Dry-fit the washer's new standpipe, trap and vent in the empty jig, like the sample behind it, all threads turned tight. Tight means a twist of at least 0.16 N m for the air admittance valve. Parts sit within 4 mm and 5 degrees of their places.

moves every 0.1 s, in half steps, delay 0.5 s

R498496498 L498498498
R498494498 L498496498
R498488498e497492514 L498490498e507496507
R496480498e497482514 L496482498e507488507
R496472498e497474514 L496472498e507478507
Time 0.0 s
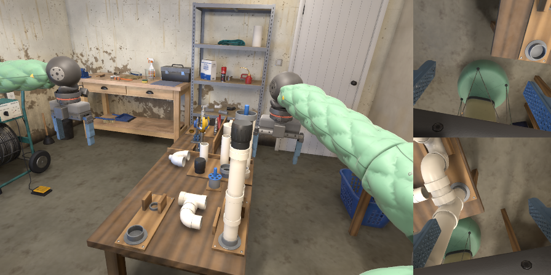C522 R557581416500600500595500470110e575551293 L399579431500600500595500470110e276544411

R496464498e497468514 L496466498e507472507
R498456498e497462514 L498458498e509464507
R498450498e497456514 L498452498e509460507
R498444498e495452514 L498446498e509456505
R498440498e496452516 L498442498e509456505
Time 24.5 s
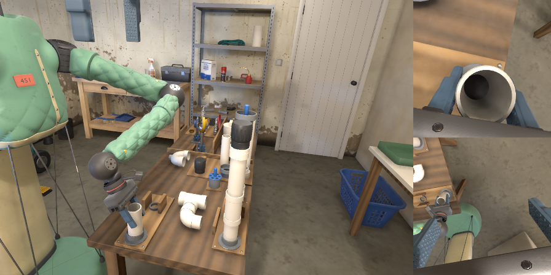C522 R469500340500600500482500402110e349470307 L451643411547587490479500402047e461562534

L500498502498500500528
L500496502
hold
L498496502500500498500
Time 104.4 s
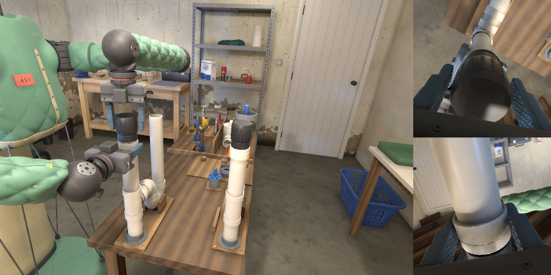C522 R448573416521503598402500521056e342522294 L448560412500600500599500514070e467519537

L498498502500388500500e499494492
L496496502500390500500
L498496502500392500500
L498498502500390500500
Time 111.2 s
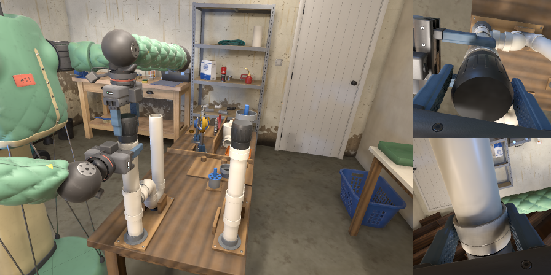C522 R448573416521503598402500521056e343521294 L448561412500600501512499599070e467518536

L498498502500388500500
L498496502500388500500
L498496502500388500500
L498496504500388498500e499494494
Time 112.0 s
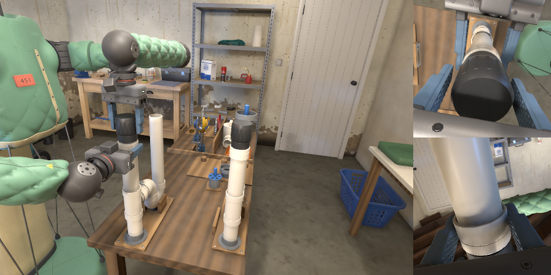C522 R448573416521503598402500521056e343521294 L448561412499600500400499507070e467514537

L498498502500388500500e500494496
L498496502500388500500
L496496502500390500500
L496498502498390500500e500494496
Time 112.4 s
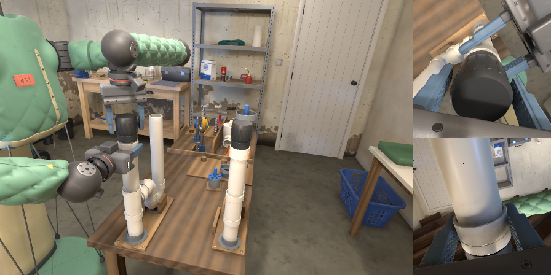C522 R448573416521503598402500521056e343521294 L447561412500600500425500433070e466511537

L498498504498396498500
L498496504500434500500
L498496502500476500500
L498496502500496500500
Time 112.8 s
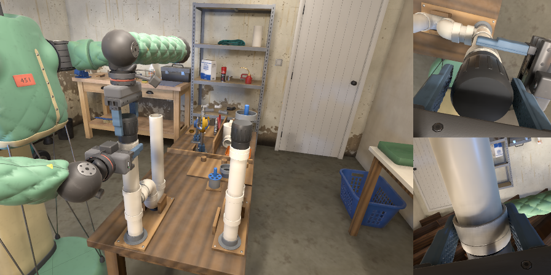C522 R448573416521503598402500521056e343521294 L447561412500600500497500400070e466509537

hold
L498498502500500500460
L498496502500500500460
L498496502500500500460
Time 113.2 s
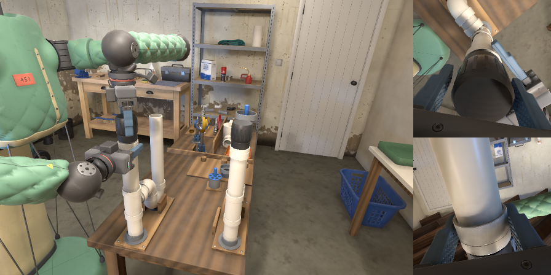C522 R448573416521503598402500521056e343521294 L447561412500600500545500410070e466507537

L498496502500500500460
L498496502500500500490
L496498504500500500490
L496498504500508500490
L498498502500546500500
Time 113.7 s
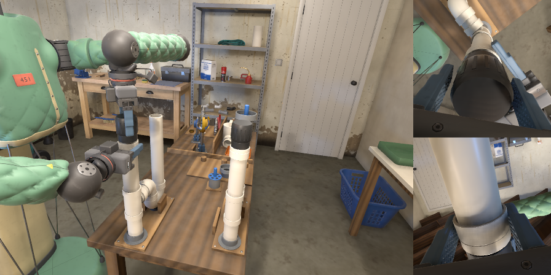C522 R448573416521503598402500521056e343521294 L448561412500600500545500411058e466507537

L498498502500586500500e501518492
L498498502500606500500
L498498502500610500500e501518492
L498498502500610500500
L496498502500610500500
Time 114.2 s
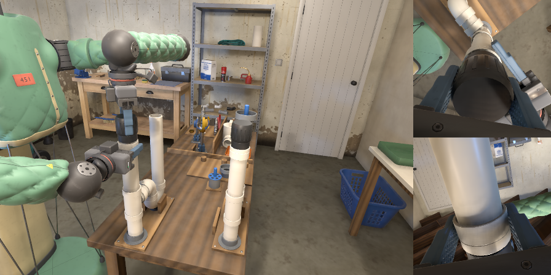C522 R448573416521503598402500521056e343521294 L447561412500600500540500408058e466507537

L496498502498612500500e501520492
L498496504498612500500
L498496504500612500500
L498496502500610500500e501518490
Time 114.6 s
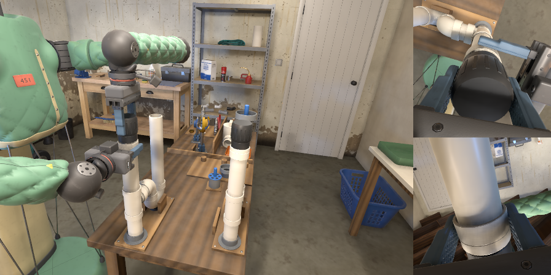C522 R448573416521503598402500521056e343521294 L448561412500600500467500406058e466510537

L496496502500612500500
L496496502500614500500
L496496502500610500500e501518492
L498496504500610500500
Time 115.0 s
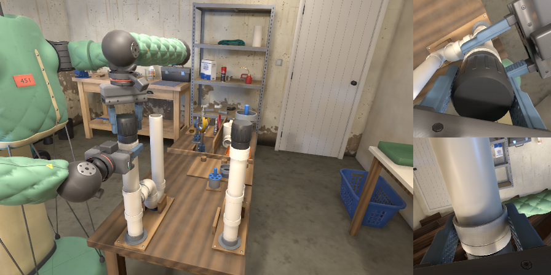C522 R448573416521503598402500521056e343521294 L448561412500600500409500459058e467513537

L498496504500610500500e499508492
L498498504500610500500
L498496502500612500500
L498496502500612500500e501516490
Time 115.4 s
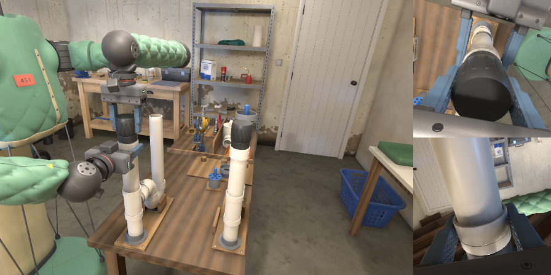C522 R448573416521503598402500521056e343521294 L447561412500600500407500537058e467515537

L498496502500610500500
L496496504500610500500
L496498504500612500500e499510490
L498496502500606500500
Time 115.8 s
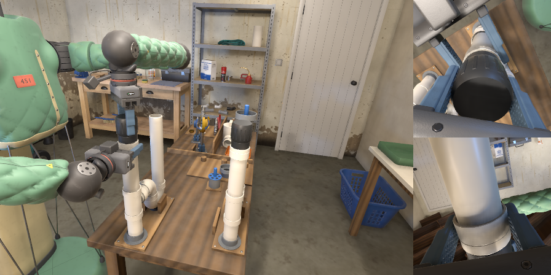C522 R448573416521503598402500521056e342522294 L447561412500600500462500592058e467517537

L498496502500570500500
hold
hold
hold
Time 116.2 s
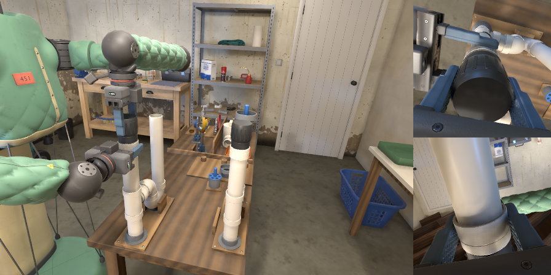C522 R448573416521503598402500521056e343521294 L447561412500600500539500592058e467518536

hold
hold
hold
hold
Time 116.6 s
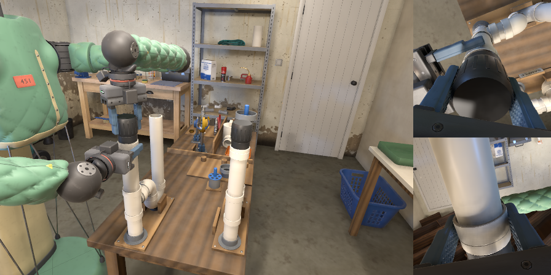C522 R448573416521503598402500521056e342522294 L448561412500600500572500569058e467519536

L496494504
hold
hold
L498494504500500500512
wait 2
L496498502
L496498502500494500500
L498498502500456500500
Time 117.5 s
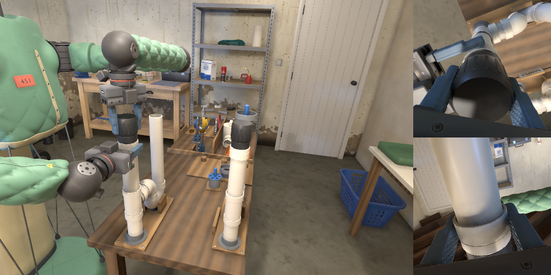C522 R448573416521503598402500521056e342522294 L447561412500600500572500569063e467519537

L498498502500414500500e499498492
L498498502500392500500
L498496502500392500500
L498496502500390500500e499496492
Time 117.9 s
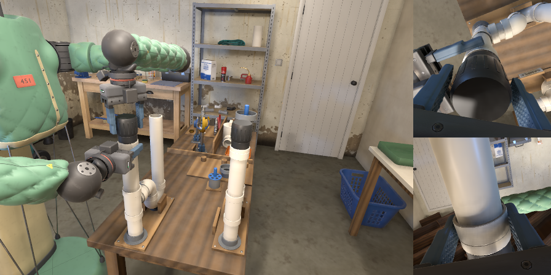C522 R448573416521503598402500521056e342522294 L447561412500600500571500570070e467519537

L496496502500388500500
L496496502500388500500
L496498502500388500500
L498498504500386500500e499494490
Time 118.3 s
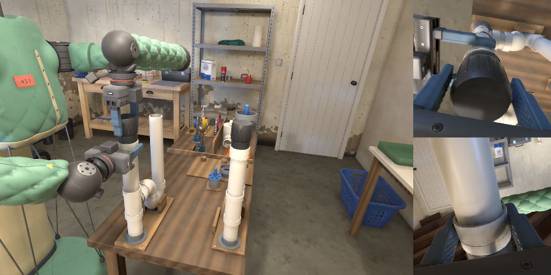C522 R448573416521503598402500521056e342522294 L447561412500600500511500599070e467518537

L498496504500386500500
L498496502500390500500
L498498502500388500500
L498496502500390500500e499494492
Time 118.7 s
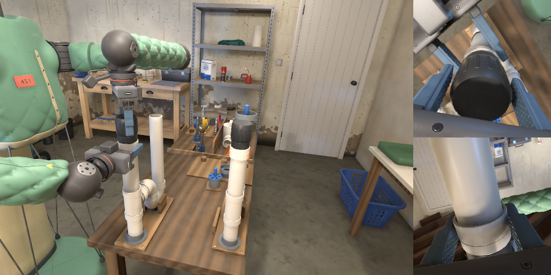C522 R448573416521503598402500521056e342522294 L447561412500600500436500577070e467516537

L498496502500388500500
L498496502500388500500
L496498504500388500500e500496496
L498498504500388500500
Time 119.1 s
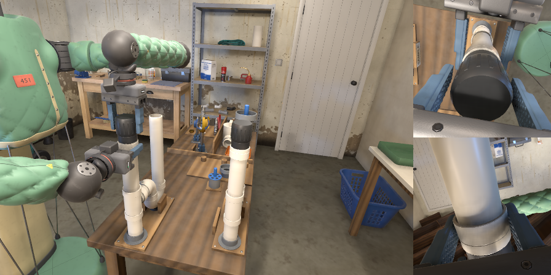C522 R448573416521503598402500521056e343522294 L447561412500600500400500508070e467514537

L498496502500390500500
L498496502500388500500e499494494
L496496502500390500500
L496496502500390500500e497486492
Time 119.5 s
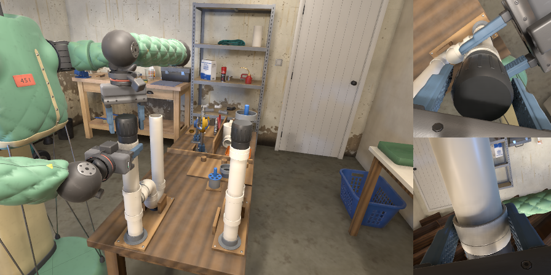C522 R448573416521503598402500521056e343521294 L447561412500600500426500433070e466512537

L498498502500394500500
L498496504500434498500
L498496502500476500500
hold
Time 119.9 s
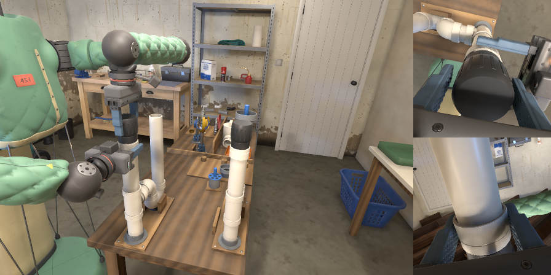C522 R448573416521503598402500521056e343521294 L447561412500600500495500400070e466509538

hold
hold
L496498504500500498460
L498498504500500498460
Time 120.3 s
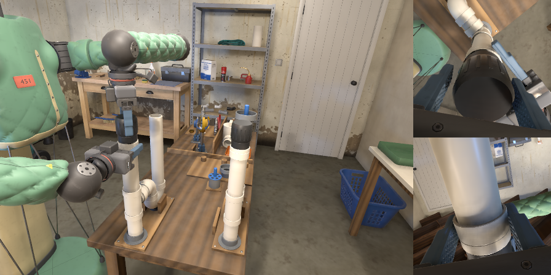C522 R448573416521503598402500521056e342522294 L447561412500600500544500410070e466506538

L498496502500500500460
L498496502498500500460
L496496502498500500490
L496496502500500500490
L496496502500524500490
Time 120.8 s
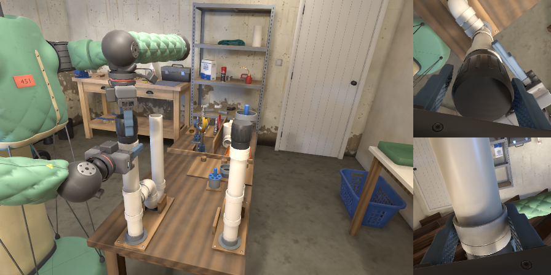C522 R448573416521503598402500521056e342522294 L447561412500600500544500410070e466506538

L496496502500566502500
L496496504500600502500e503524492
L496496504500610502500
L496496504500610502500e501518490
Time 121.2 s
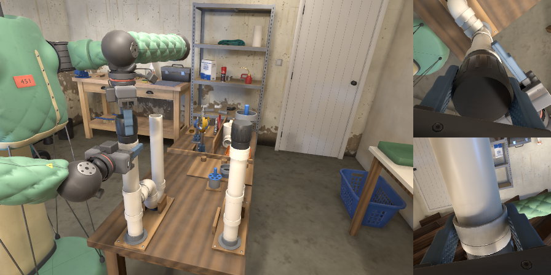C522 R448573416521503598402500521056e342522294 L448561412500600500544500410058e466506537

L496498504500610502500
L496496502500612502500
L496496502500612502500e501518490
L496496504502612502500
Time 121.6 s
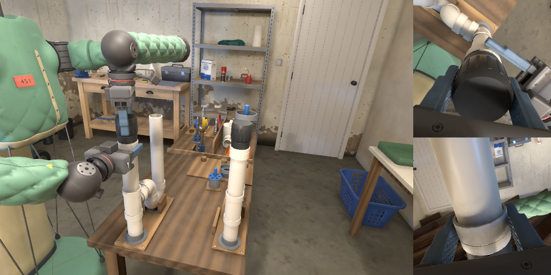C522 R448573416521503598402500521056e343521294 L448561412501600500495500400058e466509538

L496496504502614500500
L496496504502612500500
L498496504502612502500e501514490
L498496504502612502500
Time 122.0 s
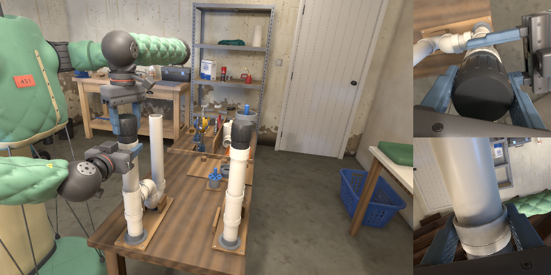C522 R448573416521503598402500521056e342522294 L447561412500600499426500433058e466512537

L496496504502612500500
L496496504500612500500
L496496504502612500500e499510488
Re512500503 L498496504502610500500
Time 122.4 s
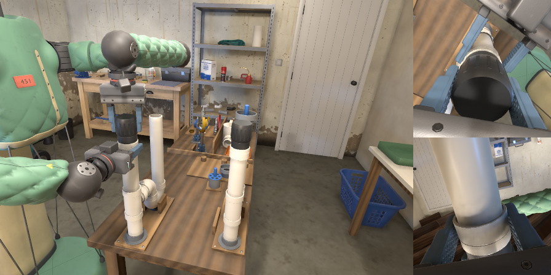C522 R448573416521503598402500521056e342522294 L447561412500600499400500507058e467514537

L498496504502612500500
L498496504500612500500
L498500504500610500500
L498496504500600498500
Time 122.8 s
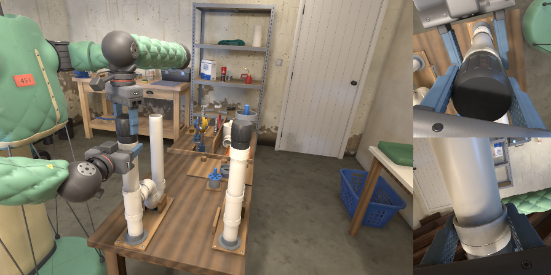C522 R448573416521503598402500521056e342522294 L447561412500600500436500576058e467517537

L498496502500578498500
L498496502500564498500e499502488
L498496502500560498500
L498496504500546498500
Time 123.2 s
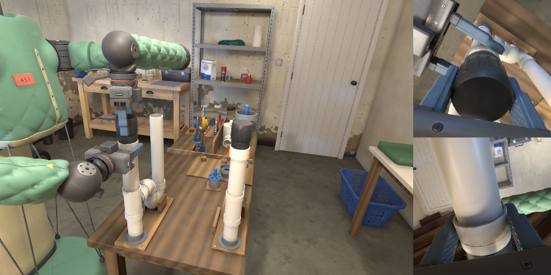C522 R448573416521503598402500521056e343521294 L447561412500600500510500600058e467518537

L498496504500526500500
L496496502500514500500
hold
hold
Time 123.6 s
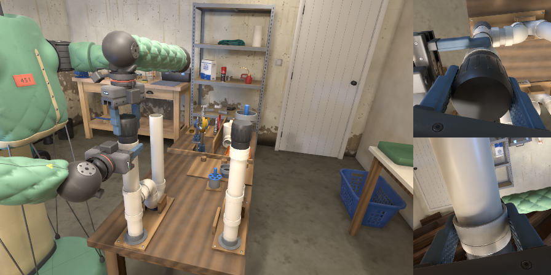C522 R448573416522503598402500522056e342522293 L447561412500600500561500580058e467519537

R496498504498494500529 L496494502500506500516
hold
L498492502
R496496504500496500500
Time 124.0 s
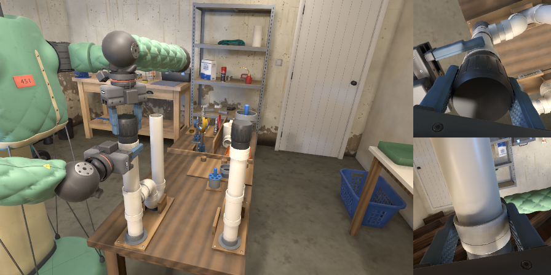C522 R448573416524503597403500524057e341522293 L447561412500600500571500571058e467519536

L498496504
hold
R498498502
hold
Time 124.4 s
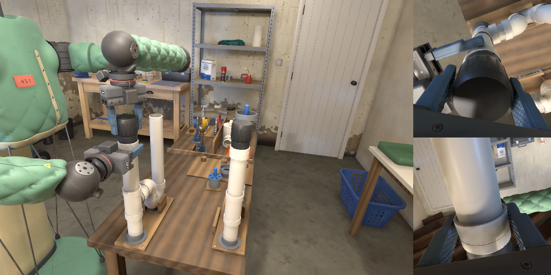C522 R448573416522504597403500522082e342522293 L447561412500600500572500570074e467519536

hold
hold
R492496481 L498468502
R488496459e477496494 L498438502
R484494439e467494493 L498418504
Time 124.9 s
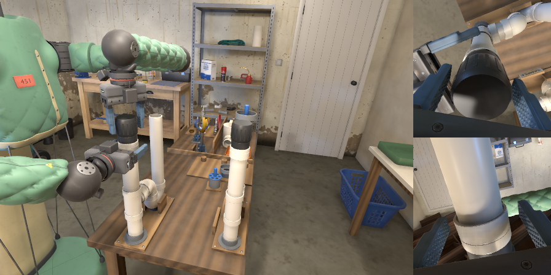C522 R448573416521504598402500521086e342522294 L447561412500600500573500569074e467519536

R482494431e463498493 L503416512500498498500
R481496425e457504492 L523424534500488498500
R483494425e459504494 L543442556500480496500
R485496427e465504495 L561472577500472496500
R484498431e468504497 L568504588500466496500
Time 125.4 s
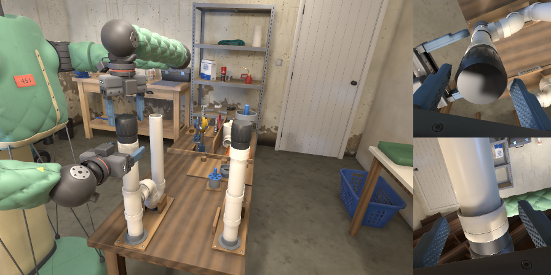C522 R447573408522504598402500522086e336521292 L448551412500600500573500569074e467513536

R486496439 L571528590501464494500
R488496455 L566546584501464494500
R492498475 L562558579501464494500
R495498490 L560566579501464494500e494534561
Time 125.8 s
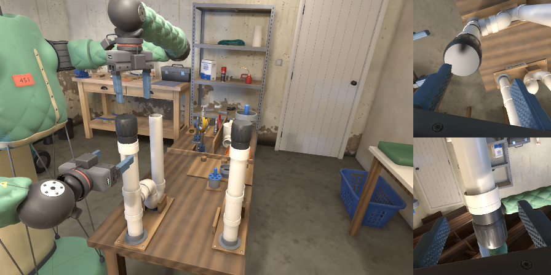C522 R443573392521504598402500522086e325521290 L456539422502600500563498577074e466507546

L557568577501464492500e492534561
L555570575499464492500e491536553
L553572573501464494500
L555574573501464494500
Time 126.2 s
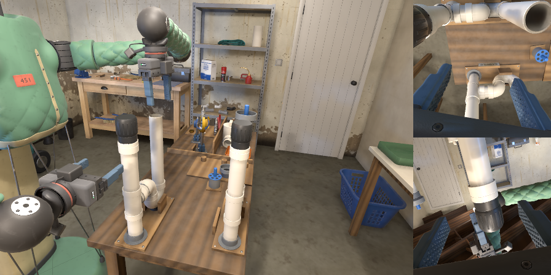C522 R441573382522504598402500522086e318522290 L470548439506600502541496591074e465512564

L555574571501464494500
L555576573499464494524
L553574571499464494500
L553574571501464492500e487532535
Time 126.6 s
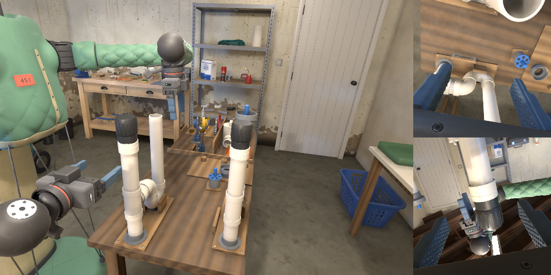C522 R441573382522504598402500522086e318522290 L483563455510599505515494599074e463518578

L553574573501464492500
L553572571501464494500
L553572573501464494500
L555576575501464494500
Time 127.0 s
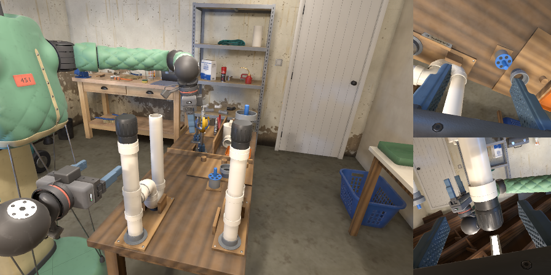C522 R441573382522504598402500522086e318522290 L494580469512599508489494599074e460527589

L555574573499464492500
L553572571499464492500e489536513
L553572573501464494500e491532509
L553572573501464494500e492532505
